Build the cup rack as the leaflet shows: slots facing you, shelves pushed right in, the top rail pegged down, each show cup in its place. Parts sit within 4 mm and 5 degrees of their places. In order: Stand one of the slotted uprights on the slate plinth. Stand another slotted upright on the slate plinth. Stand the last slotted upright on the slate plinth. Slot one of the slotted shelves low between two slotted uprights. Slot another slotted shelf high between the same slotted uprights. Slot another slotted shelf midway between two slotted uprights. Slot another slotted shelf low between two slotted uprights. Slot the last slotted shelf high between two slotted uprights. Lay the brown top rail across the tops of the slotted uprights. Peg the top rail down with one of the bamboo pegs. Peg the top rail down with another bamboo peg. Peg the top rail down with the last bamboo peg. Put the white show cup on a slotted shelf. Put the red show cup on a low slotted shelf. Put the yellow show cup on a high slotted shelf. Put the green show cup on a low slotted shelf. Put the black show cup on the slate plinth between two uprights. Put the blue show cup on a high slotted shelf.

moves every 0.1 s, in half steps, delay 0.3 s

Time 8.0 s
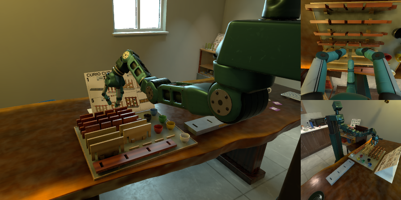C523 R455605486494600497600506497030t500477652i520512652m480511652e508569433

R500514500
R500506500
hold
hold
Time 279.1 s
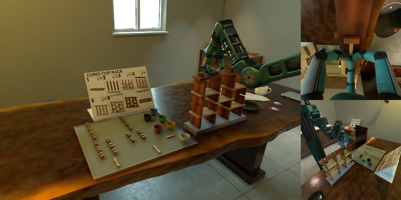C523 R577569506493600497501497400005t500487637i511506637m495503635e605554445

Rt500498499i502501500
Rm494503501
hold
hold
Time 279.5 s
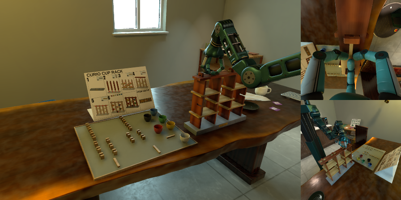C523 R577569506493600497501497400013t500483638i514508637m490506636e605554445

R504500502500502498500t500495500i504502500m495503500
R508500505502502496500t500490500i508505499m491505500
R513500507502502494500t500491500
R513502507504504494500
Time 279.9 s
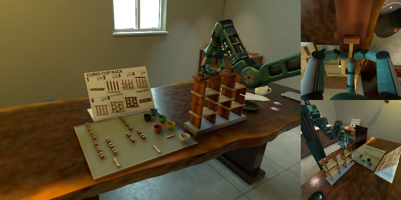C523 R577569506493600497501497400017t500483637i515508637m486508636e605554445

R515502509504504494500
R513502507503504492500
R510500505t500497500i504502501m497502500
R504500502t500496500m496502500
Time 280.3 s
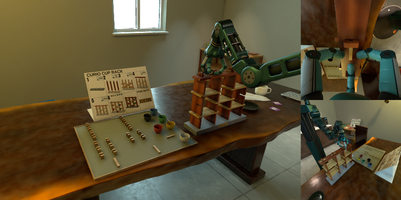C523 R580570507497600499499499400035t500474637i522513636m478513636e605554445

hold
Ri502501500
R500500500
hold
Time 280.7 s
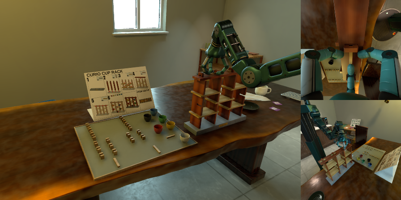C523 R582570508500600500497500400042t500470637i525515637m475515636e605553445

R504500502
R510500505
R517500509
R519500511
R517500511
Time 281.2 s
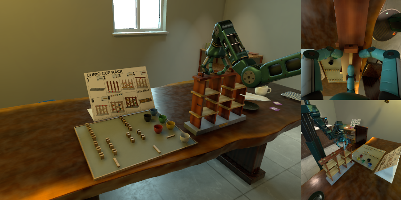C523 R583570509500600500497500400045t500469637i526515637m474515636e606553446

R515500509
R515500507
R510500505
R506500504
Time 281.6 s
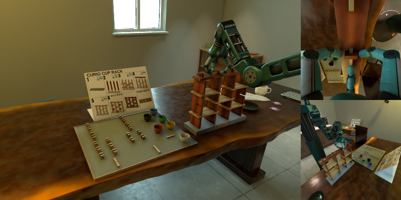C523 R586570511500600499497499400045t500469637i526515637m474515636e608553447

hold
hold
hold
hold
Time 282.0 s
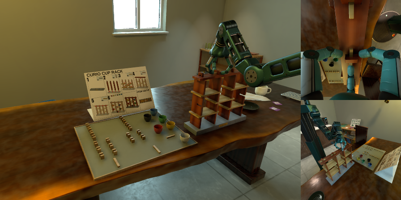C523 R588570512500600500497500400045t500469637i526515637m474515636e609553447

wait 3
R498480498
R496458496t500501500i497499500m502499500
R486442497502500500500t500506500i493496500m507496500
R472442496502500502500t500511500i489494500m510494500
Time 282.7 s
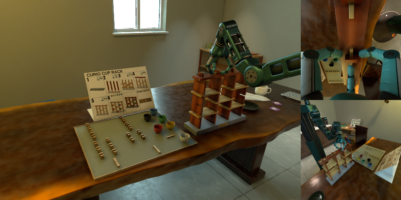C523 R588569512500600499497499400045t500469637i526515637m474515636e608552448

R441452492504500504500t500512500i490494500m510494500
R413468489507500508500t500502499i497498498m503498498
R396486482507500508500t500506496i490494493m510494493
R392502474507500508500t500499500i498499500m502499500
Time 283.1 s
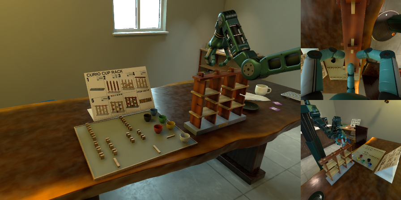C523 R581557511498600502497502400025t500479637i518510637m482510637e603545449

R395518466505498508500t500502501
R403534459502498506500t500499501i501500502m499501502
R412548454500498504500t500508496i491495494m509495494
R418556450500498504500t500502501i501501501m499500501
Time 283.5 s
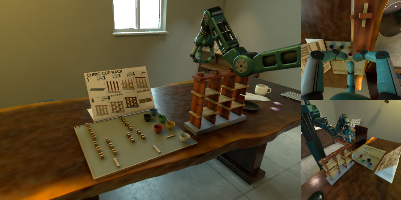C523 R558557506493600506498506400016t500481636i513507635m487508635e592543444

R428566445500498502500
R436572443498498500500t500497503
R447578442498498500500
R453582439498496500500
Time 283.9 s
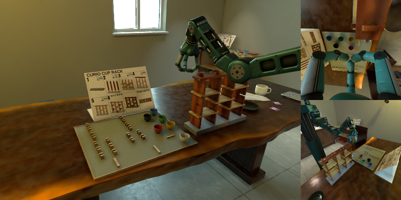C523 R540569495491599506499506400012t500484636i512507635m488507635e585547435

R463586439498496498500
R469588438498496496500
R475590436498496496500
R483590435498496496500
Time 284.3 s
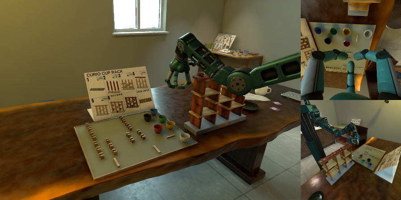C523 R530586482492600504501504400017t500483637i514508637m486508636e583556425

R491590434498496496500
R497590434498496496500
R505590435500496496500
R509590435500494496500
